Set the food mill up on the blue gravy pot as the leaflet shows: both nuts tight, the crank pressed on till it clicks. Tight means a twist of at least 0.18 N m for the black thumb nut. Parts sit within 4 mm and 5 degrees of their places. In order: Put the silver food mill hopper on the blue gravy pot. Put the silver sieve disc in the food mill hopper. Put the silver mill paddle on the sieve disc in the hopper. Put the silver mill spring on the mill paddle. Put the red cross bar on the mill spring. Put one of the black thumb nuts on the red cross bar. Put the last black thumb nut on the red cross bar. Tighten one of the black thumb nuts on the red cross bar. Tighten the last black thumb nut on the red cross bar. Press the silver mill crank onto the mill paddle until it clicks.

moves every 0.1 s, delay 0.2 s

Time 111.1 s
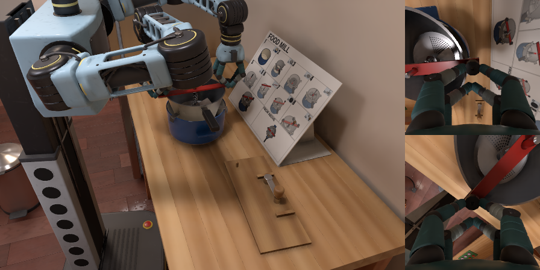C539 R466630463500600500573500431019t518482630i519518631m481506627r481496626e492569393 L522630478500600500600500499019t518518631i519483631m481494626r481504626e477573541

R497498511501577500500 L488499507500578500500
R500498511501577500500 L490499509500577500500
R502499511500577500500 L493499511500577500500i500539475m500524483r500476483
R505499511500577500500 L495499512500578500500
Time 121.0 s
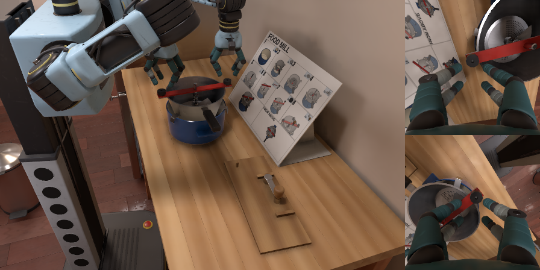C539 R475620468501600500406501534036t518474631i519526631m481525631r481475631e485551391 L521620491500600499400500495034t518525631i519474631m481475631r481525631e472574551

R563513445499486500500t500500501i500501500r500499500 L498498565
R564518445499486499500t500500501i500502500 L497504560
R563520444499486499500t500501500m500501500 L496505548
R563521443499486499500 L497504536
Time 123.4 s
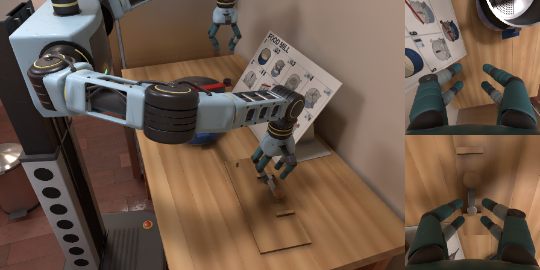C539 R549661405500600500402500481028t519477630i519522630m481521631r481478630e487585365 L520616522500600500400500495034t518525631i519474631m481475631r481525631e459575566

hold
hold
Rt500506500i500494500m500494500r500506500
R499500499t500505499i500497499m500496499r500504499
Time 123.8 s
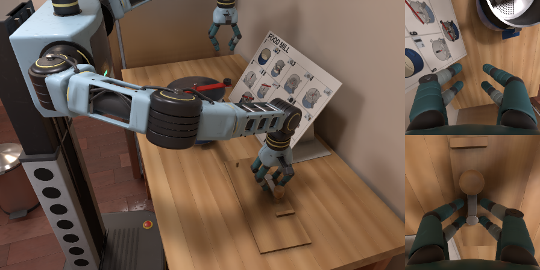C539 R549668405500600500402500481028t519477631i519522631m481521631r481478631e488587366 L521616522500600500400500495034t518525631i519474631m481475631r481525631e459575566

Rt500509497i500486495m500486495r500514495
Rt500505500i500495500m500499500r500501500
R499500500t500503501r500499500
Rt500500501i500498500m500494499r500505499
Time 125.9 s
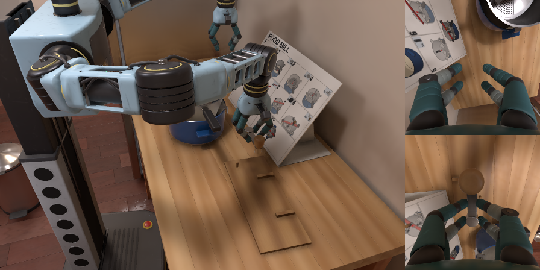C539 R531636428501600500403501478010t519486629i519512629m481516630r481483630e486570367 L521616522500600500400500495034t518525631i519474631m481475631r481525631e459575566

R449467560500497501500e507478537
R449467560500497501500e505477541
R449468560500496501500
R452471556
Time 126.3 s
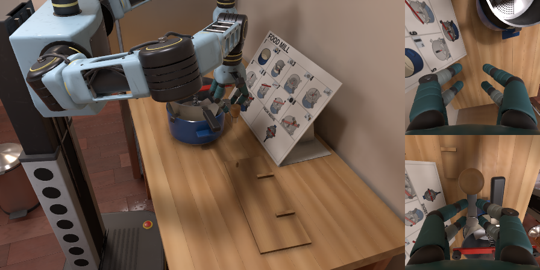C539 R516626447501600500403501474010t519486629i519512629m481516630r481483630e488563377 L521616522500600500400500495034t518525631i519474631m481475631r481525631e459575566

R457475551500496501500
R465483540
R474492529
R484497517
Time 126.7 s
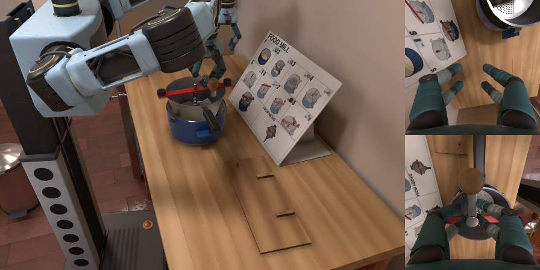C539 R502617464501600499404500471010t519486629i519512629m481516630r481483630e488558391 L520616522500600500400500495034t518525631i519474631m481475631r481525631e459576566

hold
R496499502
hold
hold
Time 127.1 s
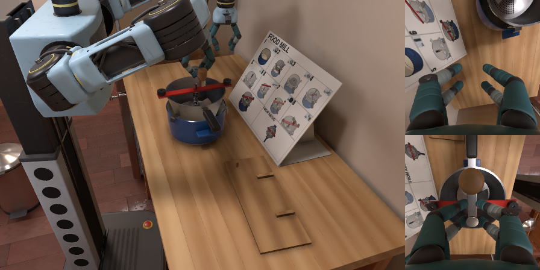C539 R497616470500600499405500470010t519486629i519512629m481516630r481483630e488557395 L521616522500600500400500495034t518525631i519474631m481475631r481525631e459576566

hold
R499501499
R499503499
R499505499
R499506499
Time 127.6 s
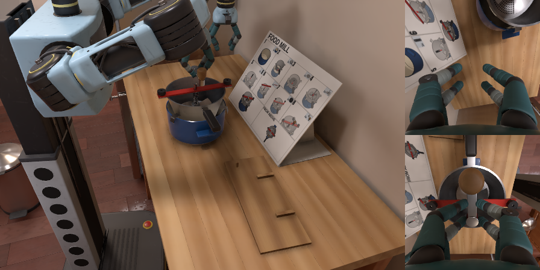C539 R496616471500600500405500470010t519486629i519512629m481516630r481483630e488557395 L520616522500600500400500495034t518525631i519474631m481475631r481525631e459576566

R499507499
R499507499
R499507499
R499507499
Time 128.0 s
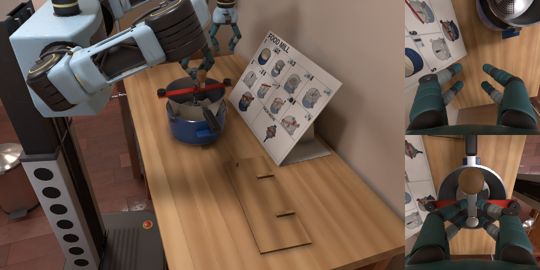C539 R497618471500600500405500470010t519486629i519512629m481516630r481483630e489558395 L521616522500600500400500495034t518525631i519474631m481475631r481525631e459576566

R499507499
R499507499
R499507499
R499507499
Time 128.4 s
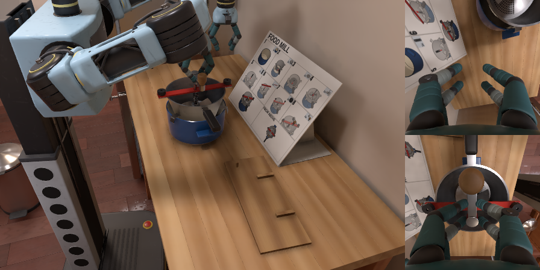C539 R497620471500600500405500470010t519486629i519512629m481516630r481483630e489559395 L521616522500600500400500495034t518525631i519474631m481475631r481525631e459576566

R499507499
R499507499
R499507499
R499507499
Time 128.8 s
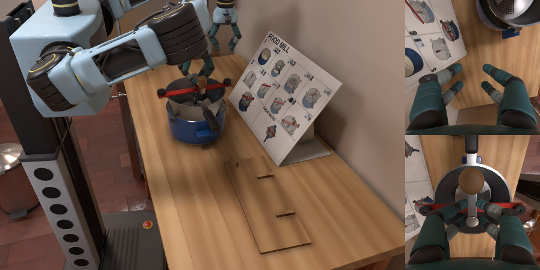C539 R497623471500600500405500470010t519486629i519512629m481516630r481483630e489560395 L521616522500600500400500495034t518525631i519474631m481475631r481525631e459576566

R499507499
R499507499
R499509499
R500499499
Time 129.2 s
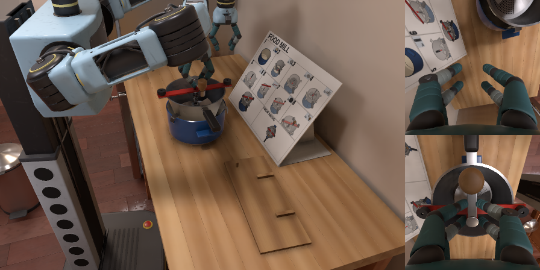C539 R497625471500600500405500470010t519486629i519512629m481516630r481483630e490561395 L520616522500600500400500495034t518525631i519474631m481475631r481525631e459576566

R499499499t500515493i500474485m500472486r500529485
hold
hold
hold
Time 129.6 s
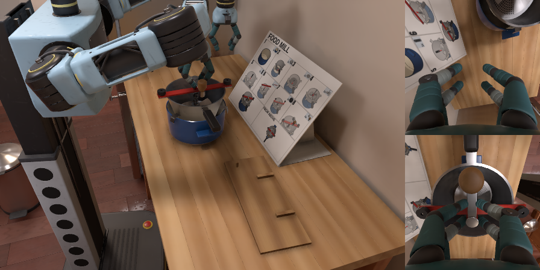C539 R497625471500600500405500470010t519486629i519512629m481516630r481483630e490561395 L521616522500600500400500495034t518525631i519474631m481475631r481525631e459576566

hold
hold
R499499498498500499500
R500499498496500498500
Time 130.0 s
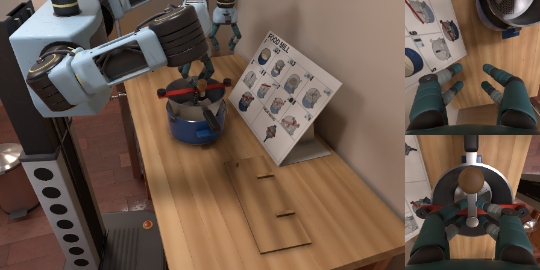C539 R497625471500600500405500470010t519486629i519512629m481516630r481483630e490561395 L520616522500600500400500495034t518525631i519474631m481475631r481525631e459576566

R500501498
R499504498
R499506499
R499507499
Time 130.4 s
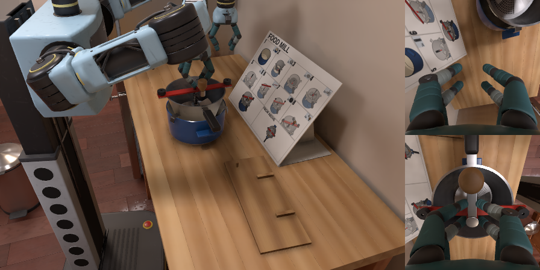C539 R497625471501600496405500470010t519486629i519512629m481516630r481483630e490560397 L520616522500600500400500495034t518525631i519474631m481475631r481525631e459576566

R499507499
R499507499
R499507499
R499506499
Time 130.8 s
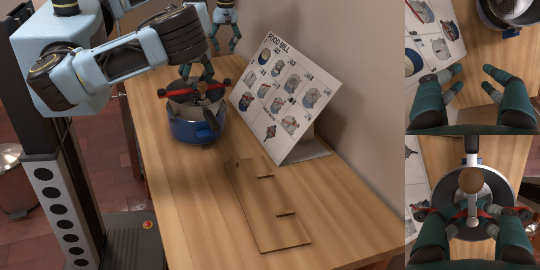C539 R497628471502600496405500470010t519486629i519512629m481516630r481483630e490561397 L521616522500600500400500495034t518525631i519474631m481475631r481525631e459576566

hold
hold
R499503499
hold
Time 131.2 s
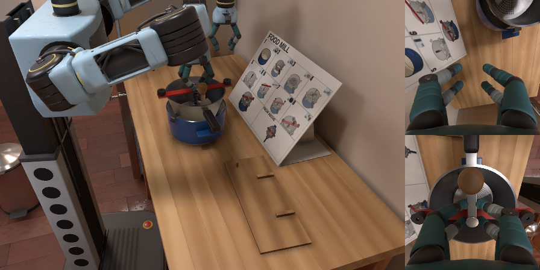C539 R497628470502600496405500470009t519486629i519512629m481516630r481483630e490561397 L520616522500600500400500495034t518525631i519474631m481475631r481525631e459576566

hold
R499500499
R499497499
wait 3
R499499499
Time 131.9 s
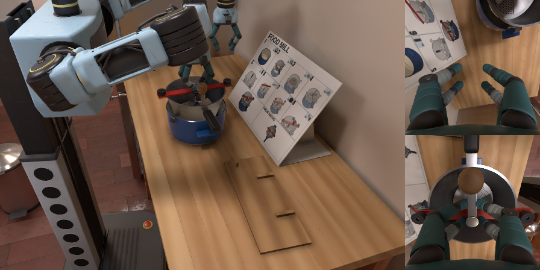C539 R497628470501600496405500470010t519486629i519512629m481516630r481483630e490561397 L521616522500600500400500495034t518525631i519474631m481475631r481525631e459576566

R499501499t500511496i500480490m500478490r500523490
Rt500504498i500493497m500492497r500508497
Rt500499500i500501500m500501500r500499500
Rt500497500i500503500m500503500r500497500
Rt500496500i500505500m500505500r500495500
Rt500490501i500512501m500510500r500491500
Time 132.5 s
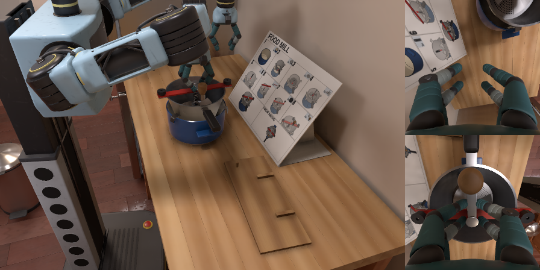C539 R497628471502600496405500470013t519484629i519514629m481517630r481481631e490561397 L520616522500600500400500495034t518525631i519474631m481475631r481525631e459576566

Ri500512501r500493500
Rt500493501i500509501m500506500
Rt500497501
hold
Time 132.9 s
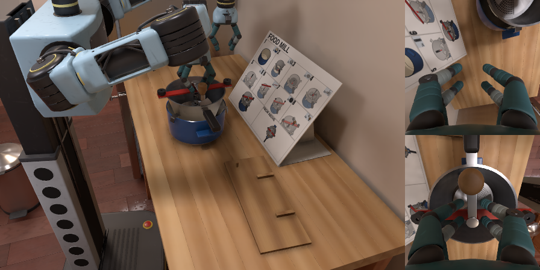C539 R497628470502600496405500470032t519475630i519524630m481526631r481474631e490562397 L521616522500600500400500495034t518525631i519474631m481475631r481525631e459576566

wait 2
R499497499
R499484499
R499469498
R499455494
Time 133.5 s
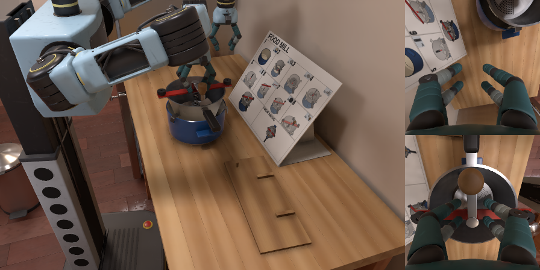C539 R497628470502600496405500470037t519473631i519527631m481527631r481473631e490561397 L521616522500600500400500495034t518525631i519474631m481475631r481525631e459576566

R498448486t500495500i500505501m500505501r500495501
R498448471
R498451455t500494500i500506500m500505500r500494500
R499458443t500494500i500506500m500506500r500494500
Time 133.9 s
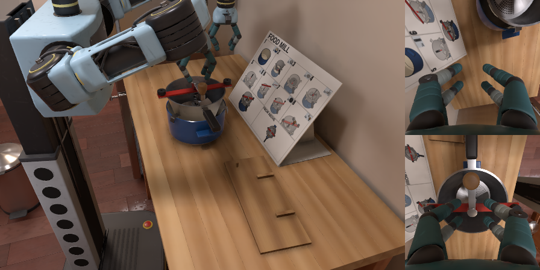C539 R497614468502600497405501470041t519471631i519529631m481529631r481471631e487555393 L520616522500600500400500495034t518525631i519474631m481475631r481525631e459576566

R499465439t500495500i500506500r500495500
R498474445t500495500i500505500m500505500r500495500
R498480457
R498488473i500502500
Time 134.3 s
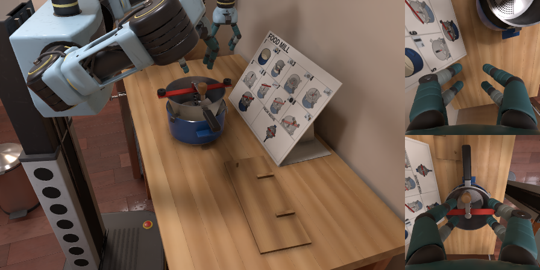C539 R497601452502600497405501470054t519464631i519535631m481535631r481465631e483553376 L521616522500600500400500495034t518525631i519474631m481475631r481525631e459576566

R499494486
Rm500501500
hold
hold
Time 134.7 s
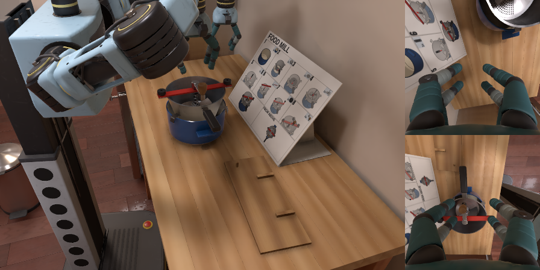C539 R497597443502600497405501470059t519462631i519537631m481537631r481462631e481553370 L520616522500600500400500495034t518525631i519474631m481475631r481525631e459576566

hold
hold
hold
hold
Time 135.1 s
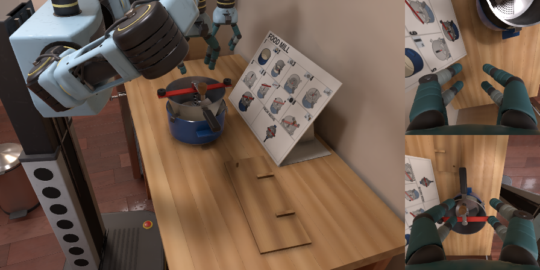C539 R497597443502600496405500470059t519462631i519537631m481538631r481462631e481553371 L521616522500600500400500495034t518525631i519474631m481475631r481525631e459576566

hold
hold
hold
hold
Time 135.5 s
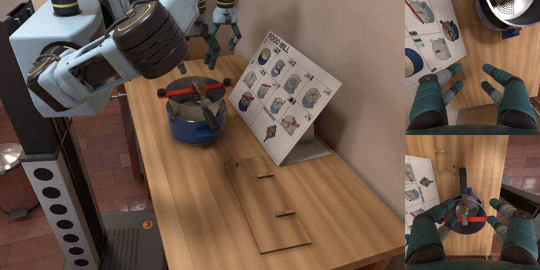C539 R497597443502600496405500470059t519462631i519537631m481538631r481462631e481553371 L521616522500600500400500495034t518525631i519474631m481475631r481525631e459576566

hold
hold
hold
hold
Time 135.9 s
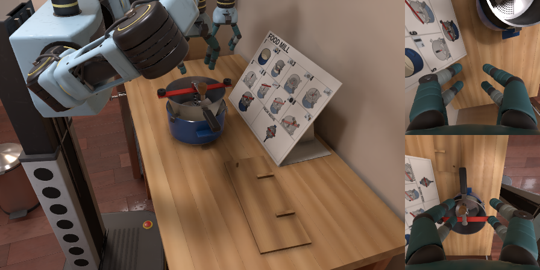C539 R497597443502600496405500470059t519462631i519537631m481538631r481462631e481553371 L521616522500600500400500495034t518525631i519474631m481475631r481525631e459576566

done
